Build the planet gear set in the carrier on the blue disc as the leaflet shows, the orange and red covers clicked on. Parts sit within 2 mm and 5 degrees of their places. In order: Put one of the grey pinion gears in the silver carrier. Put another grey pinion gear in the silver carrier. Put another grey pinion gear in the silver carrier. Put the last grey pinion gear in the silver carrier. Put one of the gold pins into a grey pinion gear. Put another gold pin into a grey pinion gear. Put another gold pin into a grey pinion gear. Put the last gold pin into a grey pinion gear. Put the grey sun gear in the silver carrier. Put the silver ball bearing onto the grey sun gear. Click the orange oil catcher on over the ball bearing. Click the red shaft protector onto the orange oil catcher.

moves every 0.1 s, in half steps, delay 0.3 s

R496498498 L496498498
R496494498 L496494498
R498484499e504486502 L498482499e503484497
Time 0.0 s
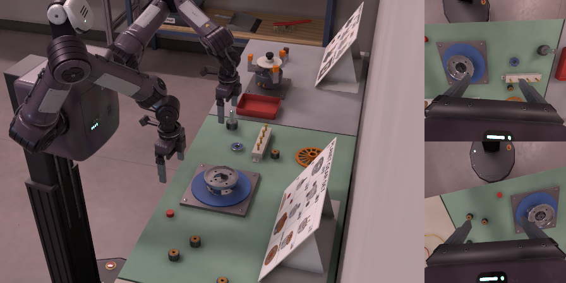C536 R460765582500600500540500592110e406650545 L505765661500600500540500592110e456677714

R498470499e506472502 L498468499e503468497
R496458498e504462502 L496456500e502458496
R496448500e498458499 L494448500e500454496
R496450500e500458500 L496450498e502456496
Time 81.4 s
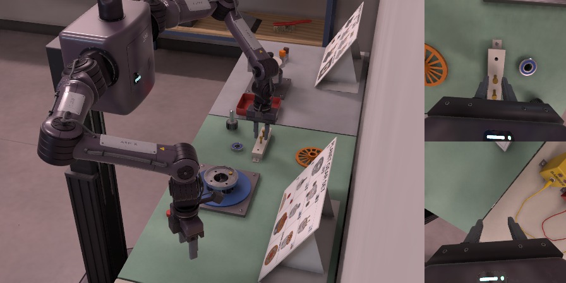C536 R474774509500600500544500410056e405679503 L537807682500600500405500532028e501691729

hold
hold
hold
hold
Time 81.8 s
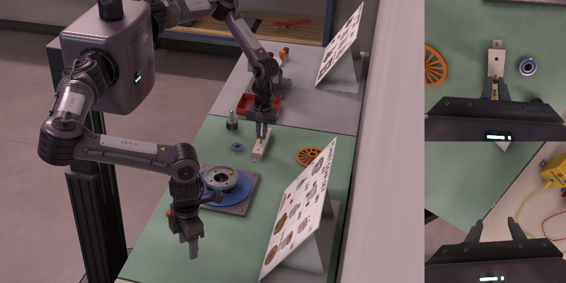C536 R474774509500600500544500410056e405679503 L537807682500600500405500532011e501691729

hold
L497478501
L497454501
L493436495500496500500e496470509
L486432488500494500500
L469448466500486500500
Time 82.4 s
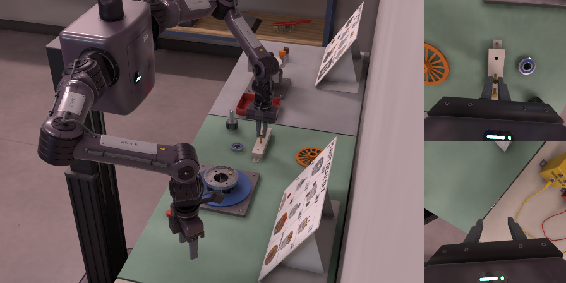C536 R474774509500600500544500410056e405679503 L537802682500600500405500532011e499689731

L451468445500476500500
L438478429502472501500
L433482421500468500500
L431484420500466500500
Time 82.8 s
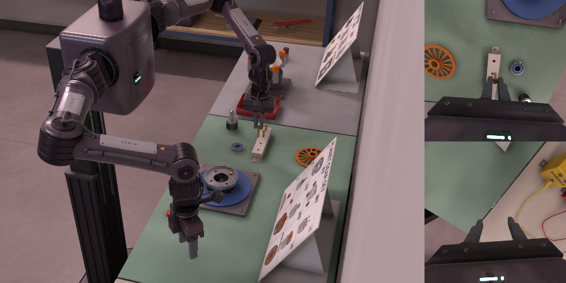C536 R474774509500600500544500410056e405679503 L531791675500600500402501521011e499685732

L430482422499466502500
L429482419499468502500
L429482419500468500500e536506428
L431482420500466500500e535504426
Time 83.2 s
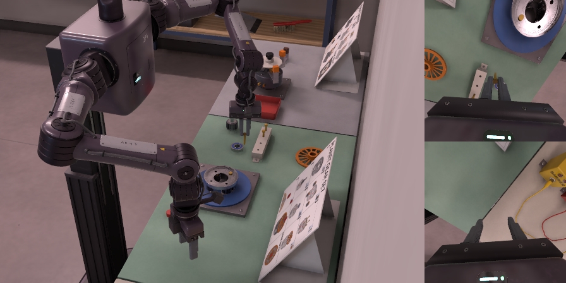C536 R474774509500600500544500410056e405679503 L516787657500600500400500497011e504687723

L434484423500466500500e531500418
L439486432500470500500e527490418
L450490443498474499500e518484423
L465514464498478499500e511492442
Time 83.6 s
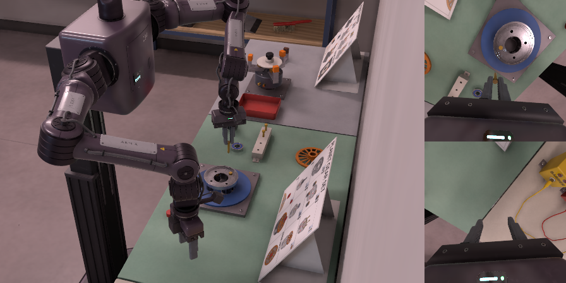C536 R474775508500600500544500410056e405679503 L501784639500600500404500472011e512688707

L480534485499482502500e504508463
L493544497499488502500e501520481
L499542502500494500500
L500524504
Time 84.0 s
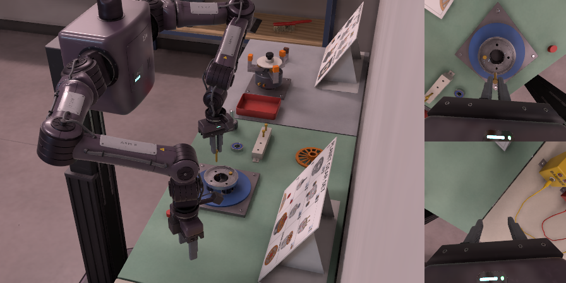C536 R474775508500600500544500410056e405679503 L493786630500600500410500456011e515687694

L498506504498498499500
hold
R497498503 L497498501500500500500
hold
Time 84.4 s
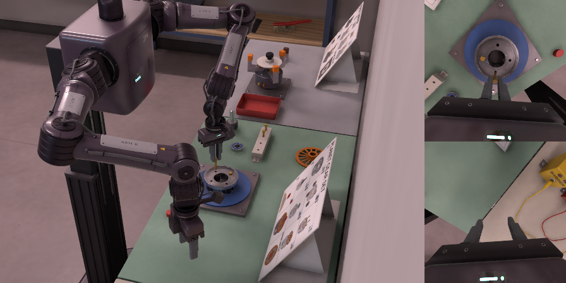C536 R474774509500600500544500410056e405679503 L493792630500600500412500453011e514690693

L500500504
L500506504
L499514502
L499516502
